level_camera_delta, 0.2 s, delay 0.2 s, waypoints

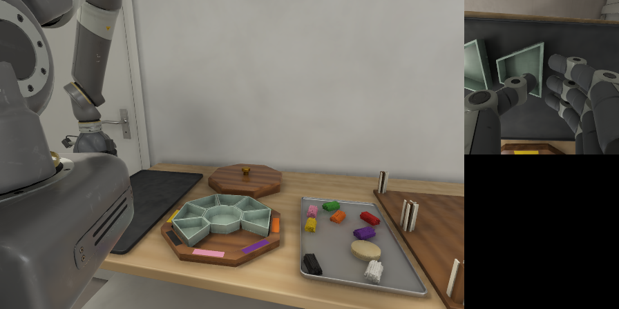R -410 302 730, 0 100 0, 25 0 97, 13, tips 0 -19 176, 30 17 178, 0 17 178, -30 17 178. Base. Camera 1193, -1 27 96, 100 2 0

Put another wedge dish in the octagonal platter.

R500519501500500500499t500500500i500500500m500500500r500500500 B500500500
